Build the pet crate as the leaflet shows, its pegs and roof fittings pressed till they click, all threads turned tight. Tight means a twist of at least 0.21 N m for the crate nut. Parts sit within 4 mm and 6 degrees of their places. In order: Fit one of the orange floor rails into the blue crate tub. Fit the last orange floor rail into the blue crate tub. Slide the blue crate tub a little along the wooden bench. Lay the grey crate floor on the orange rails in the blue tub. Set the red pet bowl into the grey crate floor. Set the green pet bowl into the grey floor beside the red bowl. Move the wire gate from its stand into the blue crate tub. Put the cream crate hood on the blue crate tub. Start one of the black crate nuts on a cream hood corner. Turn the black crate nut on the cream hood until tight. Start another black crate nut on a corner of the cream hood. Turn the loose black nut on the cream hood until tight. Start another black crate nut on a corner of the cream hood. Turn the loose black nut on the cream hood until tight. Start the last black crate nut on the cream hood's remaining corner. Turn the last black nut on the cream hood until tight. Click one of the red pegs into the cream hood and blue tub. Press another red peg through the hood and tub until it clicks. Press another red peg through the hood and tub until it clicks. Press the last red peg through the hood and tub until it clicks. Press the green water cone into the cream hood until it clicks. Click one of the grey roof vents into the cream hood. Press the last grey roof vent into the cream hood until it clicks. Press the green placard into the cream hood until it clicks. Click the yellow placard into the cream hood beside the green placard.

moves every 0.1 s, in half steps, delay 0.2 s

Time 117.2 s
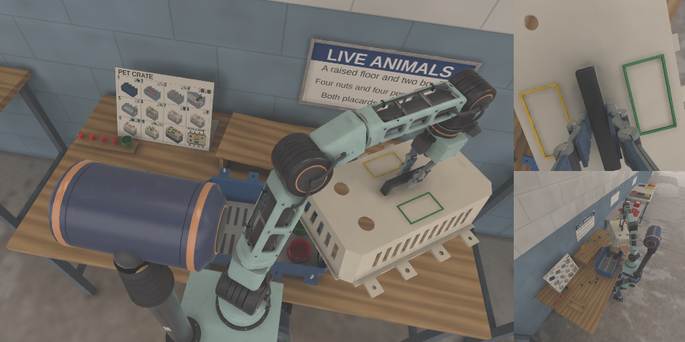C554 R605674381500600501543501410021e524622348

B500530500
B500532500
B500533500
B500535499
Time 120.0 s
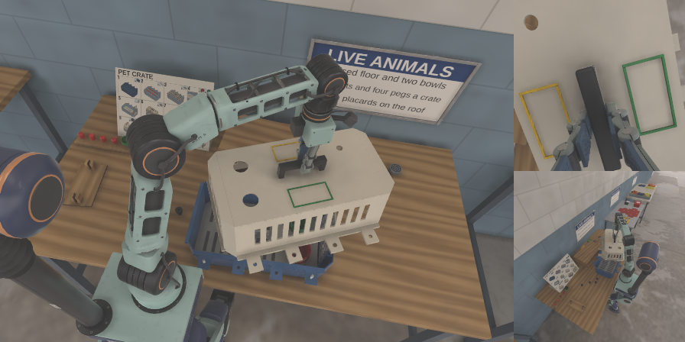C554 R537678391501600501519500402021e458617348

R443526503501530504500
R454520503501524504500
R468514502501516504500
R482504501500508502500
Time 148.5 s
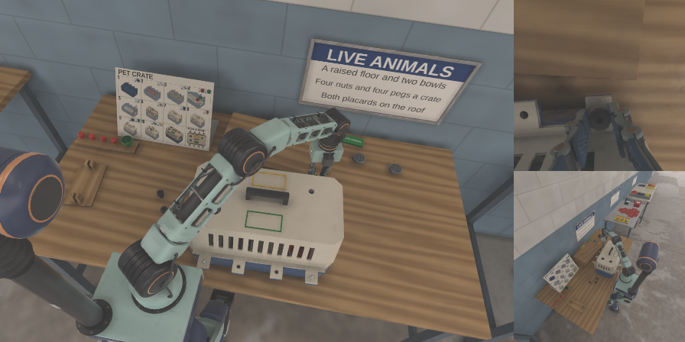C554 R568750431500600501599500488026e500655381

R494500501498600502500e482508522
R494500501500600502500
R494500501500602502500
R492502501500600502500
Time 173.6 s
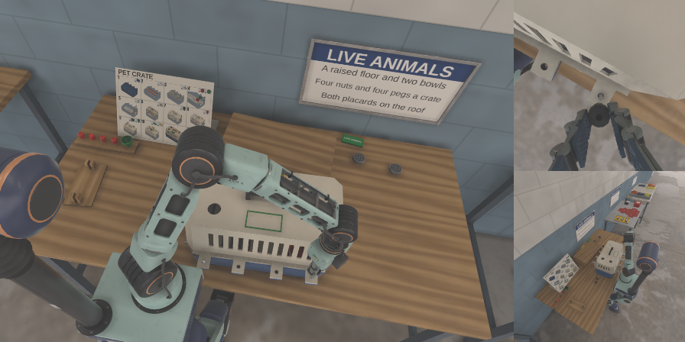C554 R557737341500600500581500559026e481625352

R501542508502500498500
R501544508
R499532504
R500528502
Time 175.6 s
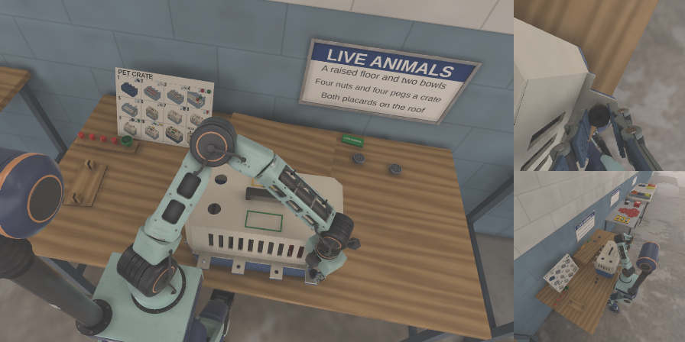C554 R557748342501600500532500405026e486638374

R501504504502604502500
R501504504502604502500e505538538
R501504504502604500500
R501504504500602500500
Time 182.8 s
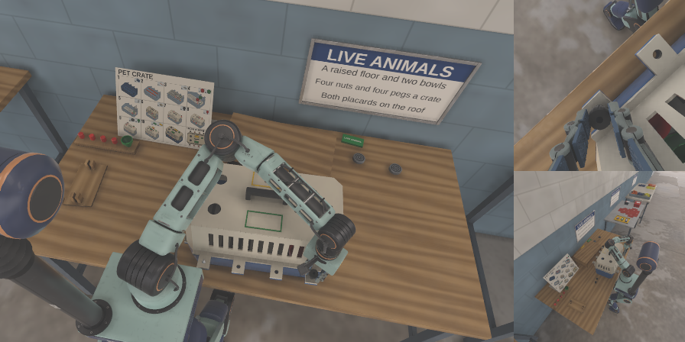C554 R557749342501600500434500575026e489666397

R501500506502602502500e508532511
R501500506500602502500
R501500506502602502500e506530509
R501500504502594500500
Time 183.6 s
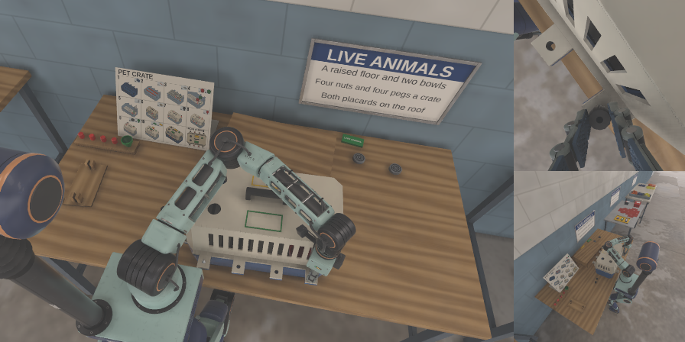C554 R557749342501600500549500587026e491677401

R501500504502454500510e499490496
R501500504502412500509
R501500504502396500500e494468491
R501500504502392500500
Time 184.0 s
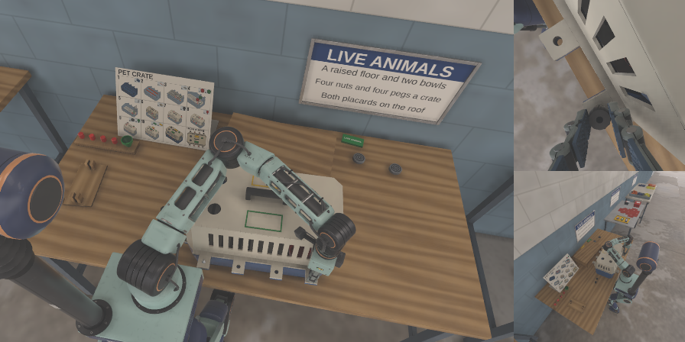C554 R557749342500600500520500598026e491675400

R501500504502394500500e495466487
R500500500502394500500
R500502498500396500500e493466487
R500500498500398498500
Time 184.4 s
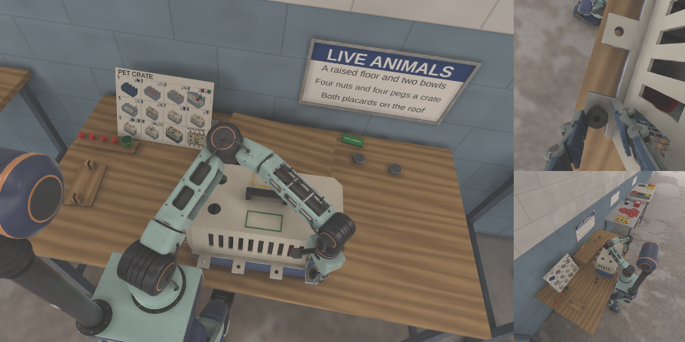C554 R557749343500600501443499582036e490667398

R500500500500398500500e495468485
R500500500500396500500
R500500500500398500500e494466481
R500498498500398500500
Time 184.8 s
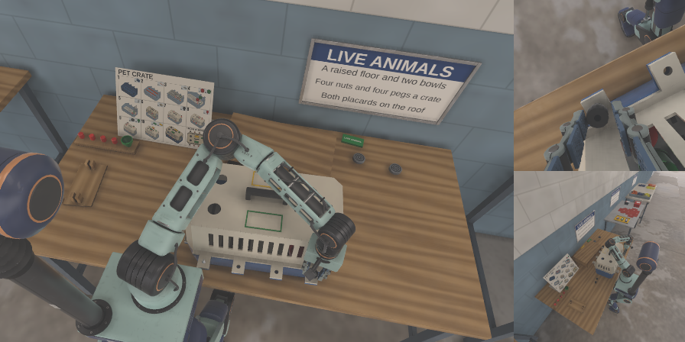C554 R557749343500600501401500517036e488660394

R500500500500398500500e495464474
R500500500500398498500
R500500500500398498500e495464472
R500498500500396500500
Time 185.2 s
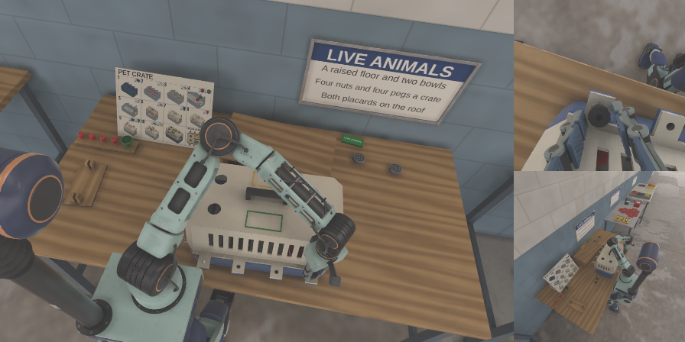C554 R557750343501600501418501443036e487651388

R502500500500396500500e498468468
R502500500500398500500
R500500500500398500500e498468466
R500498500500398498500
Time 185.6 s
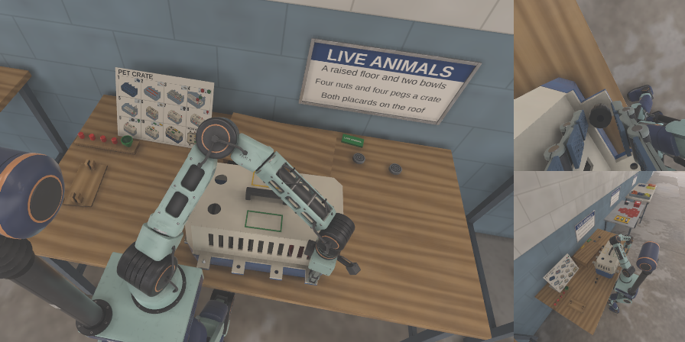C554 R557750343500600501483501401036e486644381

R500500500500398498500e497470464
R500500500500396500500
R500500500500398500500
R500498500500398500500e499476464
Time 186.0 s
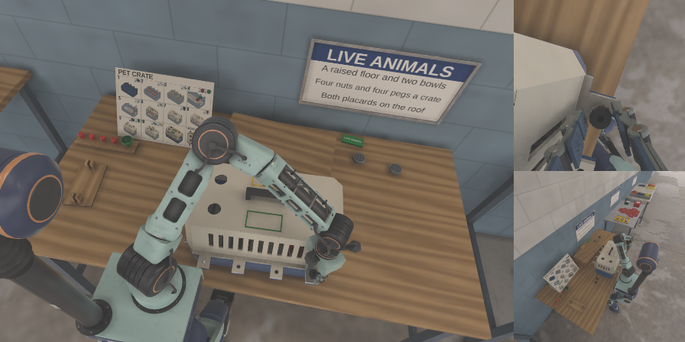C554 R557750343500600501558500419036e486637373

R500498500500398500500
R500500500500406498482
R500500498500448498500
R500500500500498500500
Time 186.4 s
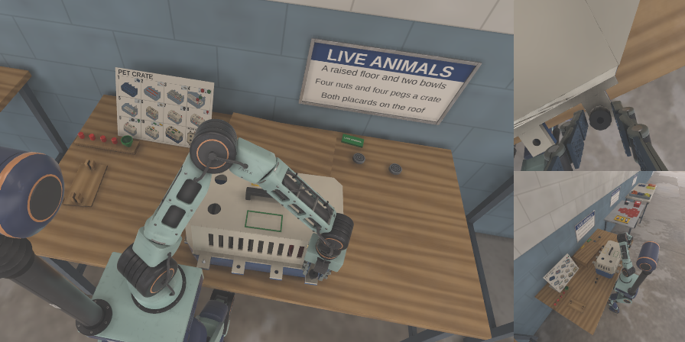C554 R557749343501600501598500482036e486632364

R500500502500548502500e501514524
R500500502500586500500
R500500502500600500500
R500500502500602502500e504526540
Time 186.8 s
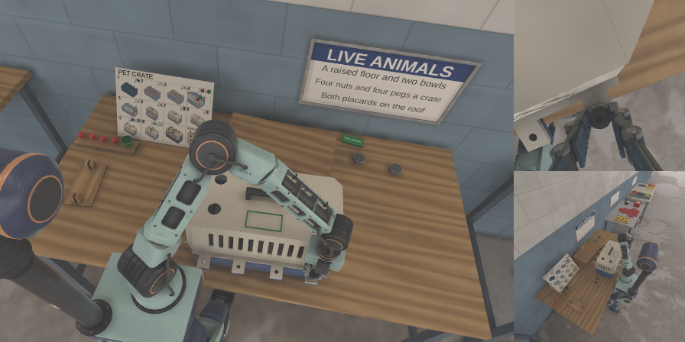C554 R557749342501600501589500454026e486634367

R500500502500602502500
R498500502500602502500e502530542
R498500502502600502500
R498500502502602502500e505534538
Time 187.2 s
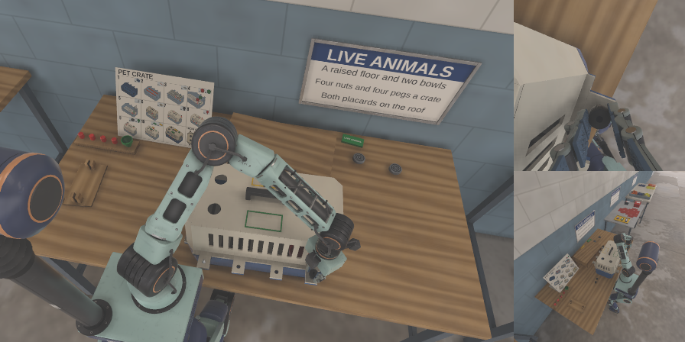C554 R557749342501600500531500405026e486639376

R498500502502602502500
R499502504502602502500
R499502504502600502500e506536533
R499502504502602502500
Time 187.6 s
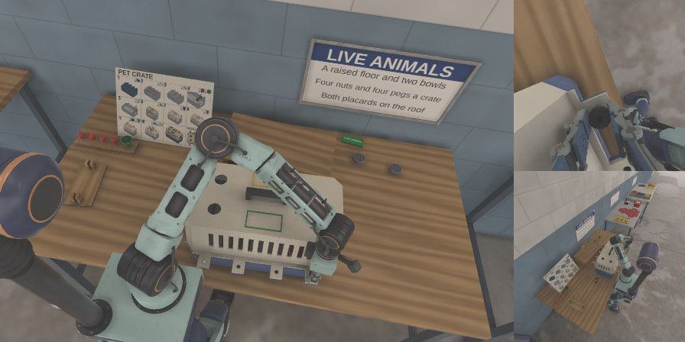C554 R557749342501600500456501410026e487647384

R499502504502602502500
R499502504502602502500e505538528
R499502504502602500500
R499502506502602500500
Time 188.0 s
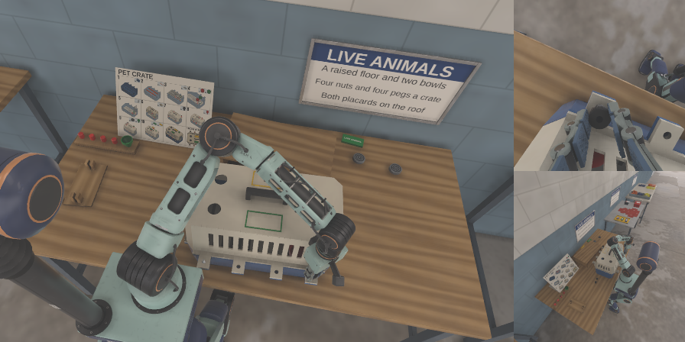C554 R557749342501600500405501467026e488655391

R499502506502602502500e506538521
R499502506502602502500
R499502506502602500500
R499502506502602500500e505534517
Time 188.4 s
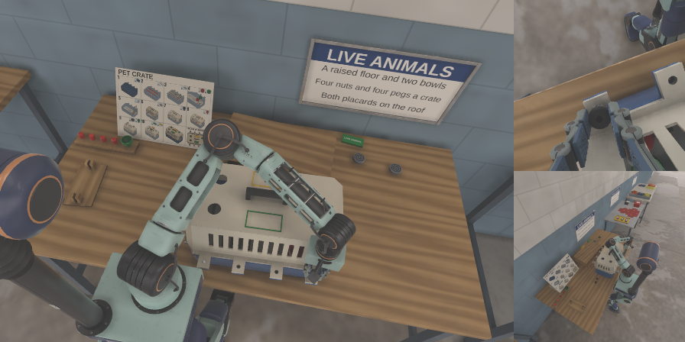C554 R557749342501600500410500544026e489663395

R499502506502602502500
R499502506502602502500e507534513
R499502506502600502500
R499502506500602502500
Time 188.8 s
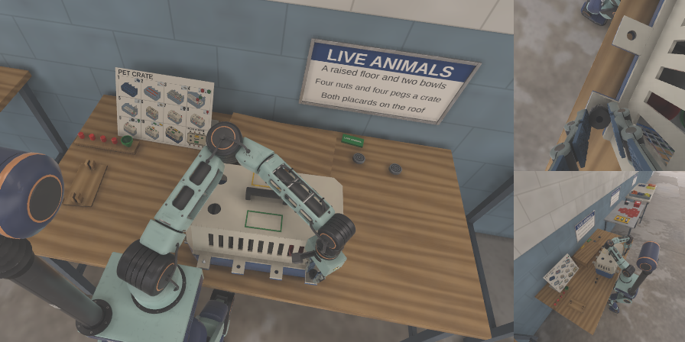C554 R557749342501600500467500594026e490670399

R499502504502602502500e506530509
R499502504502594502500
R499502504502558502500
R499502504502520502500
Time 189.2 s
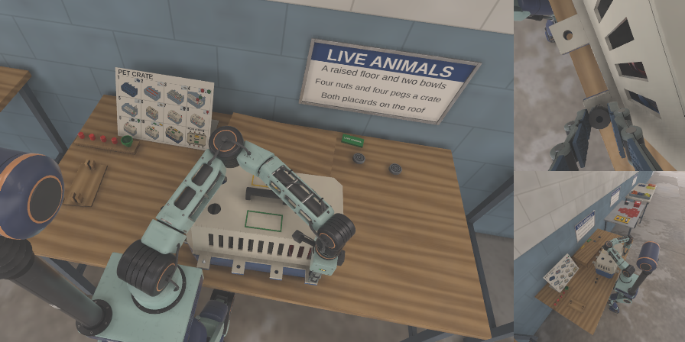C554 R557749342501600500541499591026e491677401

hold
hold
R499502504502454500510e499488496
R499502504502410500500
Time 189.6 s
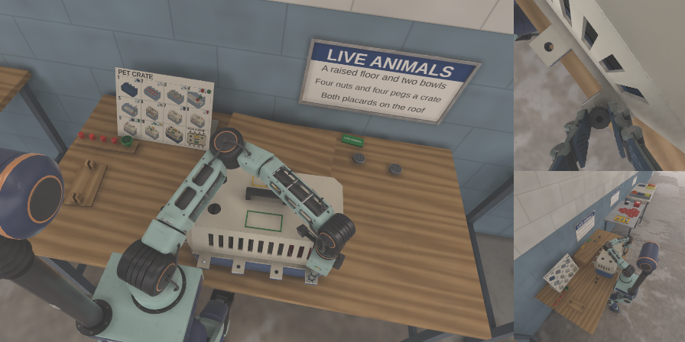C554 R557749342501600500549499587026e491677401

R499502504502396500500e496472491
R500500500500394500500
R500500498500398500500e498470488
R502500498500398500500
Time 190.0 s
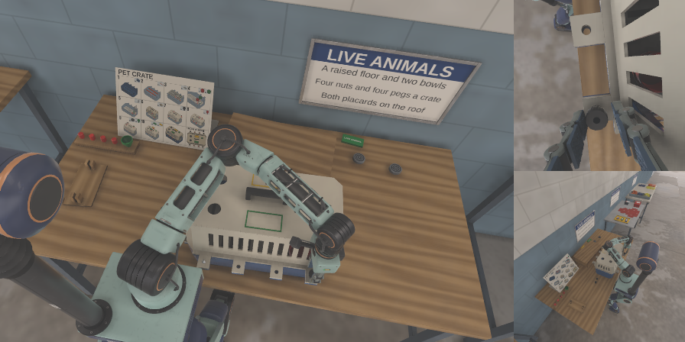C554 R557750343501600501479499598036e490672399

R500500498500398500500e495468487
R500500500500396500500
R500500500500396500500e493464483
R500498500500398498500
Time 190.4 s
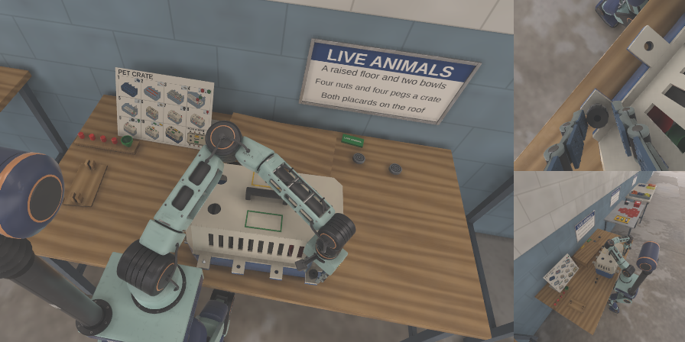C554 R557750343500600501416500554036e489664396

R500500500500398498500e494466481
R500500500500396500500
R502500498500396500500e498466476
R500498498500398500500
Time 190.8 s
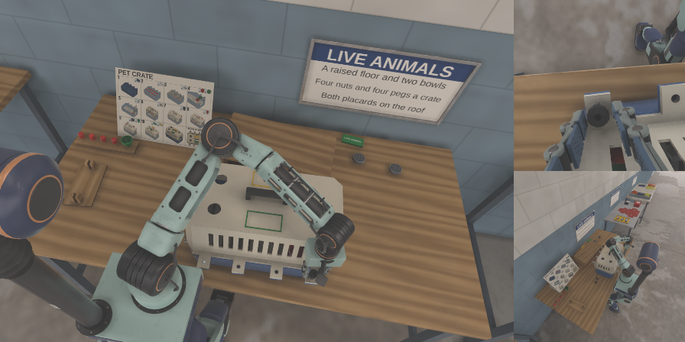C554 R557750343500600501402501478036e488656392

R500500500500398500500e495466474
R500500502500396500500
R500500500500396500500e496464468
R500498498500398498500
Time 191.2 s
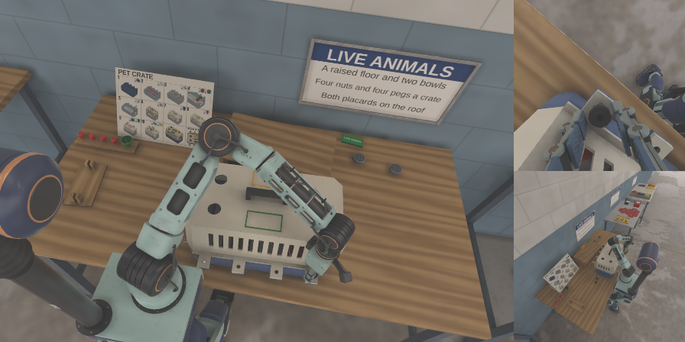C554 R557750343500600501447501415036e487648385

R500500500500398498500e496466466
R500500500500398500500
R500500500500396500500e499472464
R502498498500398500500
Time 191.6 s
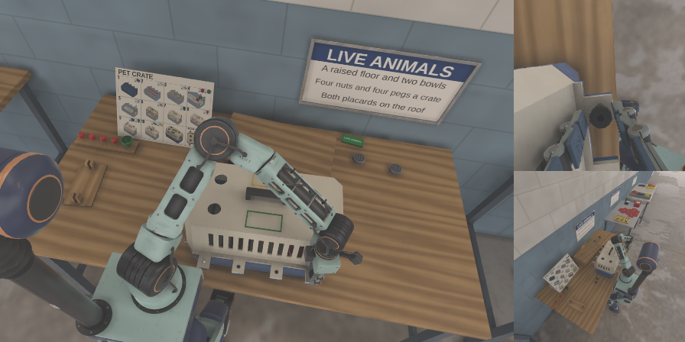C554 R557750343500600501522501403036e486641377

R500498500500398500500
R500500500500398498500e497474462
R500500500500396498500
R500500500500406500481
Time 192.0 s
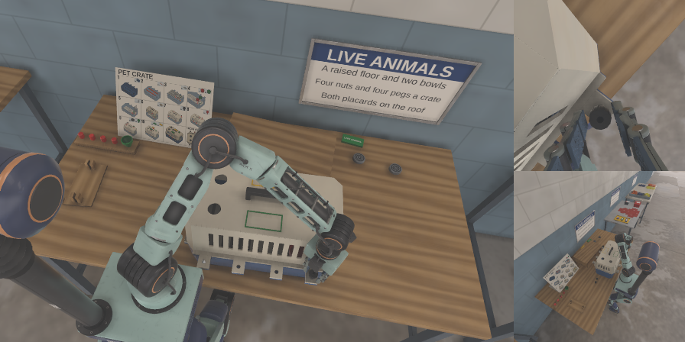C554 R557750343501600501585500447036e486635369

R502498500500446500500
R500500500500496500500
R500500500500548500500e499512525
R500500500500586500500
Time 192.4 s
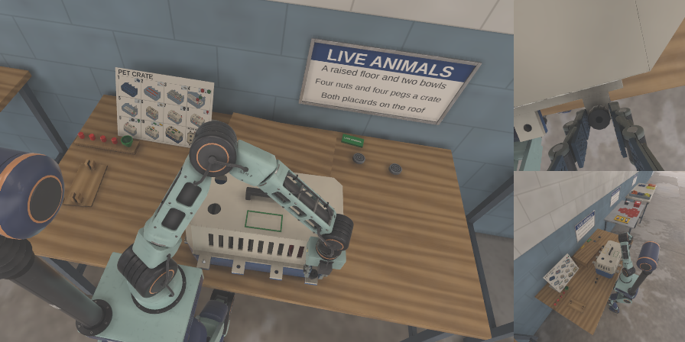C554 R557750343500600501599500485027e486632364

R500500500500602500500
R500500500500604500500e500526543
R498500502500602502500
R498500502500602502500
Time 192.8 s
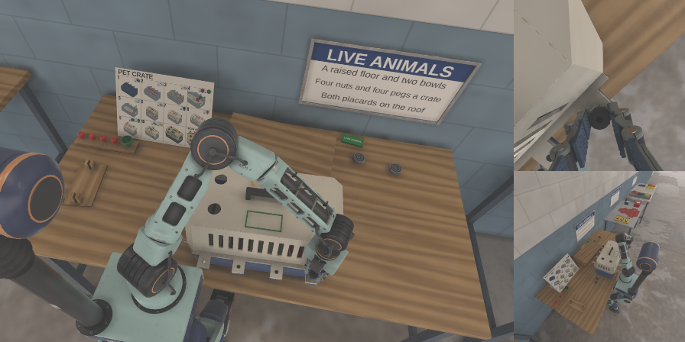C554 R557750342501600501565500424026e486637372

R498500502500602502500e502534540
R498500502500602502500
R496502503500602502500
R497502505502602502500e505536536
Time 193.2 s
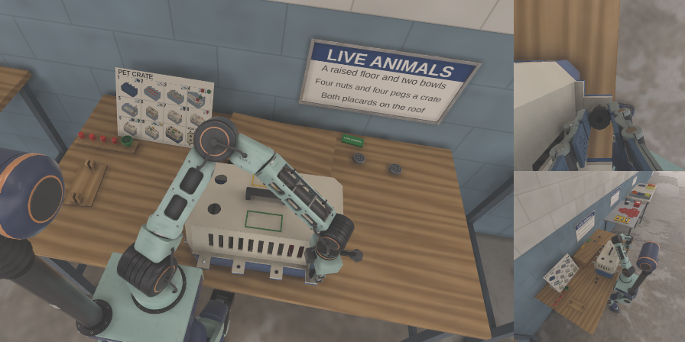C554 R557750342501600500493500400026e486644381

R497502505502602502500
R497502505502600502500
R497502505502602502500e506538529
R497502507502604502500
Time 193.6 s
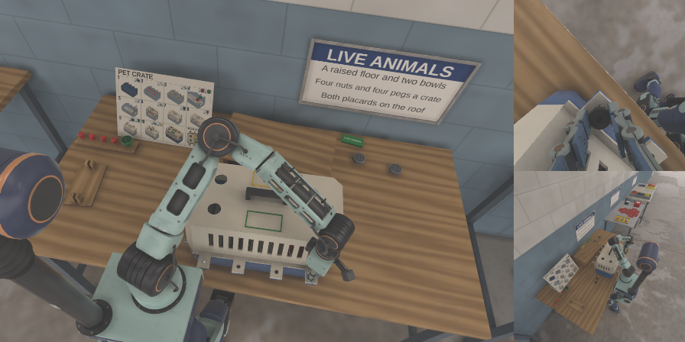C554 R557750342501600500425501434026e487651388

R497502507502600502500
R497502507502600502500e506538523
R499502506502602502500
R499502506502602502500
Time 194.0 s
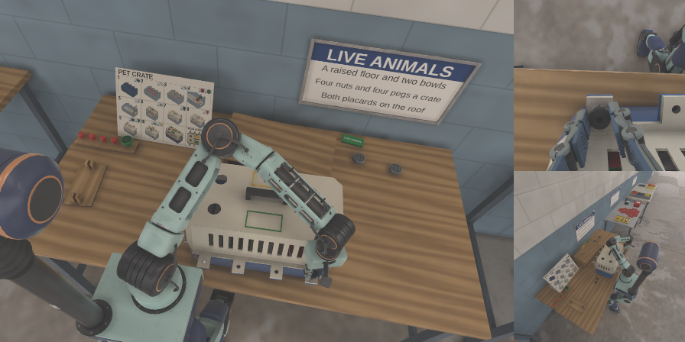C554 R557750342501600500400501506026e488660394

R499502506502602502500e505536517
R499502506502602502500
R499502506502602502500
R499502506502600502500e507532513
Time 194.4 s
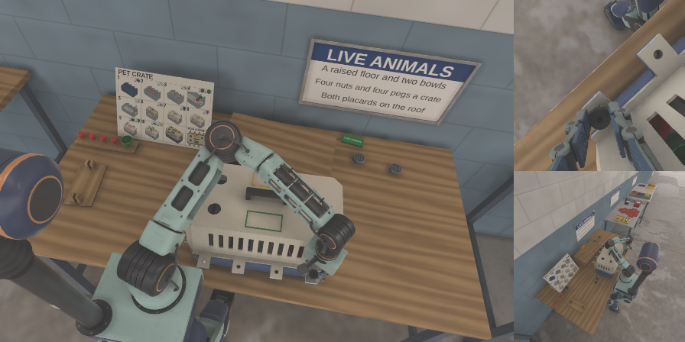C554 R557750342501600500434500575026e490667398

R499502506502602502500
R501502506502602502500e508530509
R501502506502602502500
R501502504502594502500e505526507
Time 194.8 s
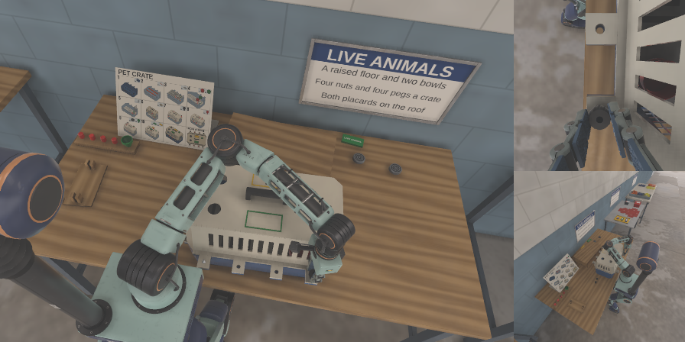C554 R557750342501600500505500600026e491674400

R501502504502558500500
R501502504502520500500
hold
hold
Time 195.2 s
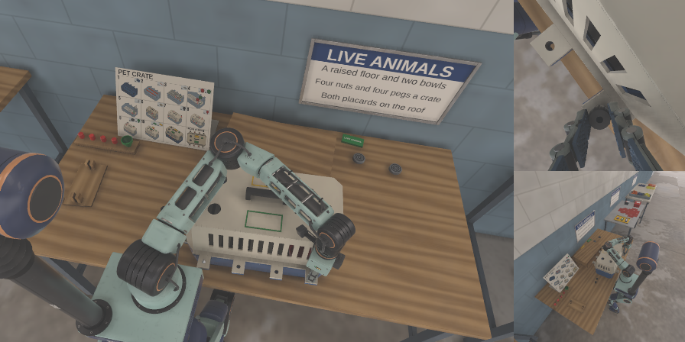C554 R557750342501600500549500587026e491678401

R501502504502454500510
R501502504502410500509e497474493
R500502502502392500500
R500500500500392500500e496468489
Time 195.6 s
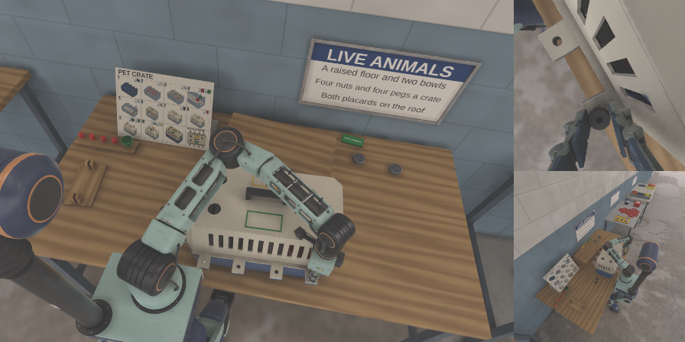C554 R557750343501600501519499598036e491676401

R500500498500394500500
R500500500500394500500e494470489
R500500498500396500500
R500500500502394498500e493466487
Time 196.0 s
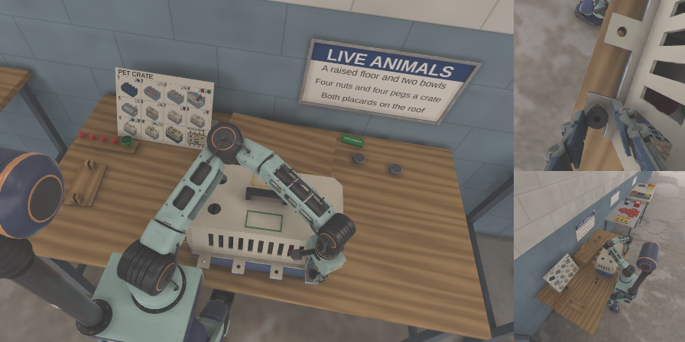C554 R557750343500600501441500581036e490668398

R500500500502394498500
R500500500500394500500e495466483
R500498500498394500500
R500498500500394498500e494464479
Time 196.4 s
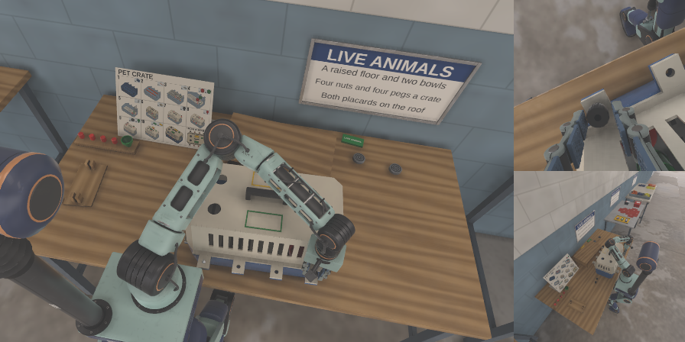C554 R557750343500600501401500513036e489661394

R500500498500394498500
R500500498500396500500
R500500500500396500500e497466472
R502500500500394500500
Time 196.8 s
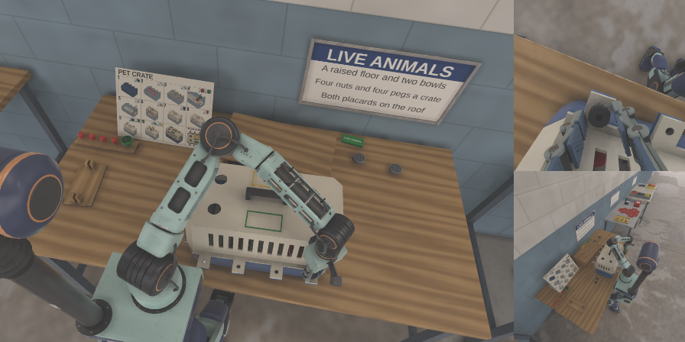C554 R557750343500600501422501438036e488652389

R500500500500394500500
R500498500500396498500e494466467
R500498500500394498500
R500500500500396500500e498468466
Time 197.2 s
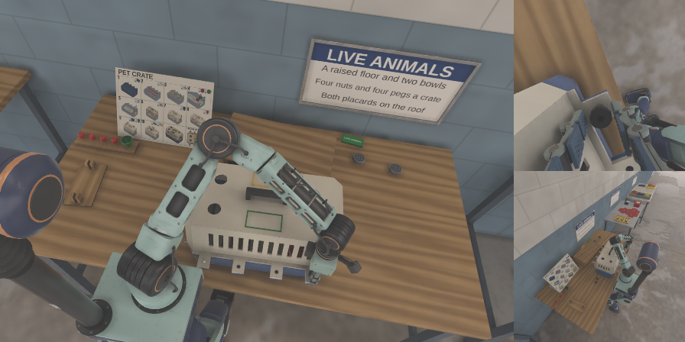C554 R557750343501600501491501400036e487644381

R500500500500396500500
R500500500500396498500
R500500500500394498500e497474462
R500498500500394500500
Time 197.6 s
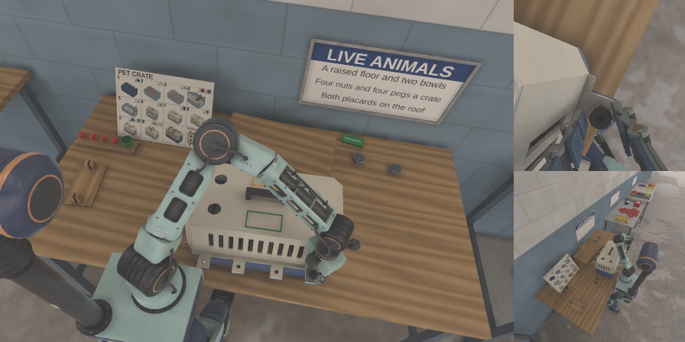C554 R557750343501600501565500424036e486637372

R500500500498396500500
R502500498500402498482e500482467
R500500500500444500500
R500500502500496500500
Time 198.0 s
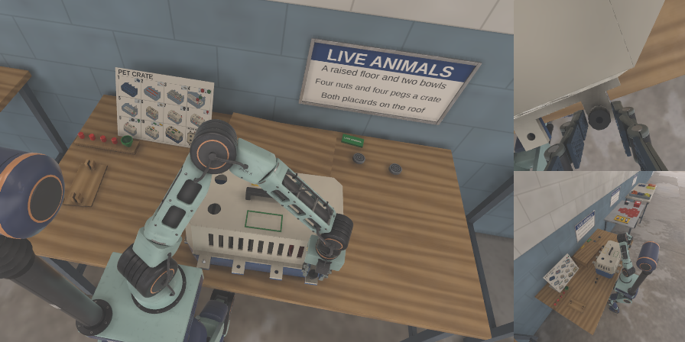C554 R557750343501600501600499493035e486632365

R500500502500548500500
R500500502500586500500
R500500502500598500500
R500500502500600500500e502524540
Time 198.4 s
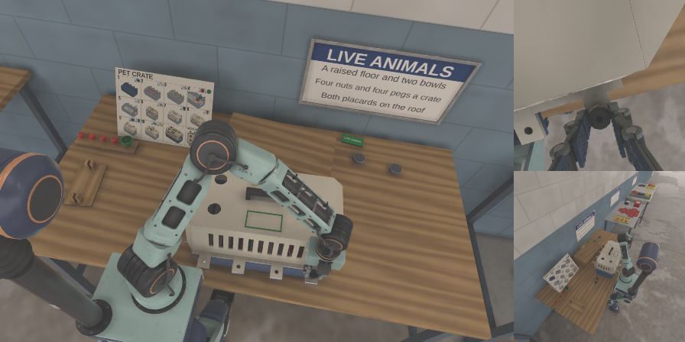C554 R557750343500600501594500466026e486634367

R500500502500602500500
R498500502500600502500e502530540
R498500502502600502500
R498500502502600502500e503532538
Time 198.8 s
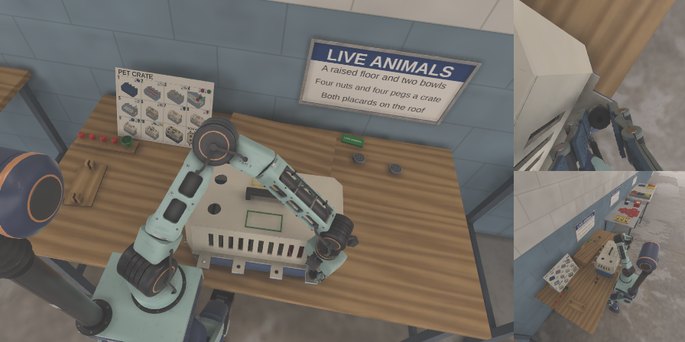C554 R557750342501600500543500410026e486639376

R498500502502602502500
R499500504500600502500
R499500504502600502500e504536534
R499500504502602502500
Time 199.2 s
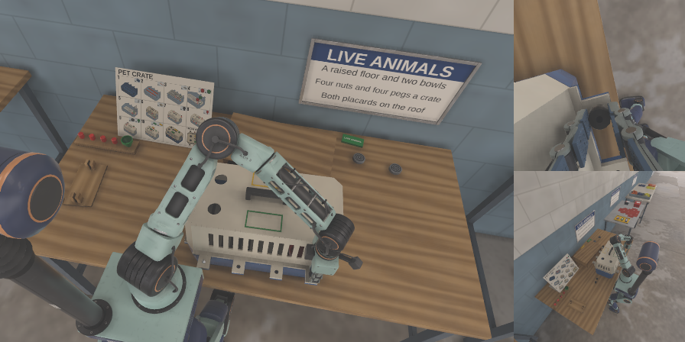C554 R557750342501600500469500405026e487647384

R497500505502600502500
R497500505502602502500e503536528
R497500505502602502500
R499500504500600502500
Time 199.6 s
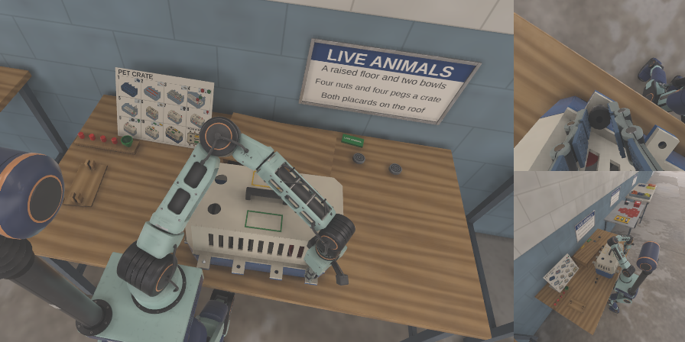C554 R557750342501600500411501454026e488655391

R499500506500600502500e504536522
R499500506500600500500
R499500506502602502500e506538519
R499502506502600502500
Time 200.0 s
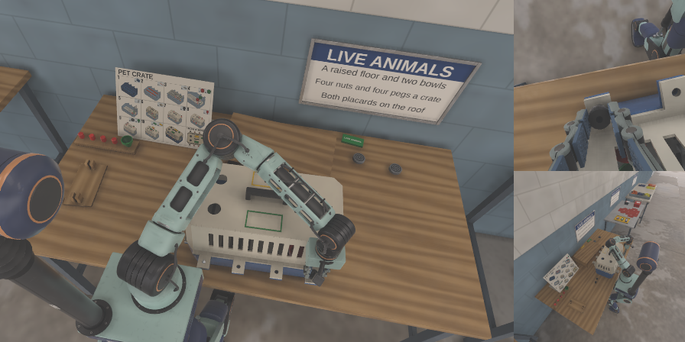C554 R557750342501600500404501529026e489662395

R499502506502602502500
R499502506502602502500e505532513
R499502506500600502500
R499502506502602502500e506530511
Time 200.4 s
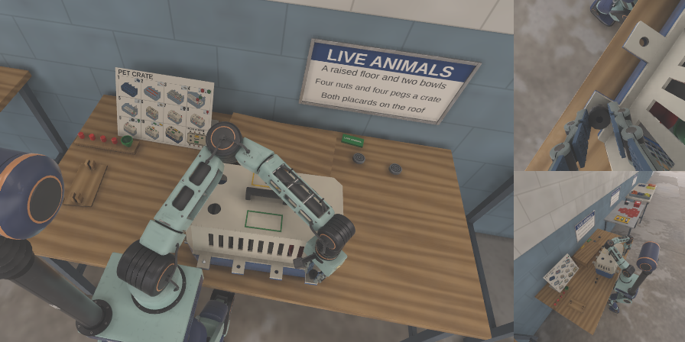C554 R557750342501600500452500588026e490670399

R499502504502600500500
R499502504502594502500e505526507
R499502504502564502500
R499502504502532502500
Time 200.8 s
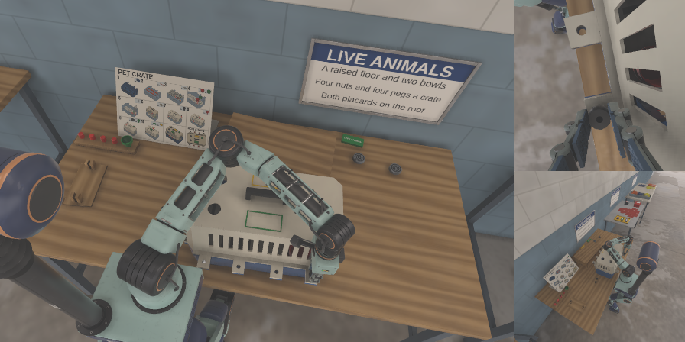C554 R557750342501600500524499597026e491676401

R499502504500512500500
hold
hold
R499502504502502502510
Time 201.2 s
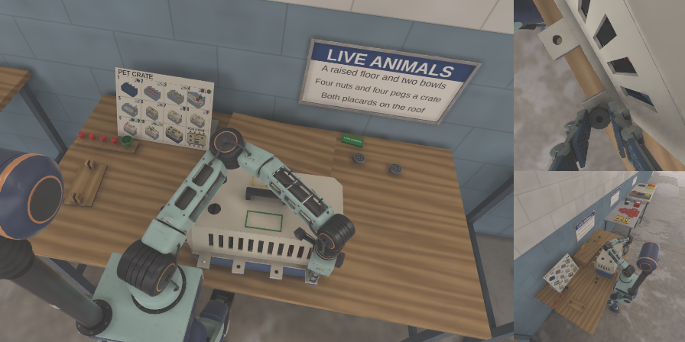C554 R557750342501600500537499593026e491678401

hold
hold
hold
hold
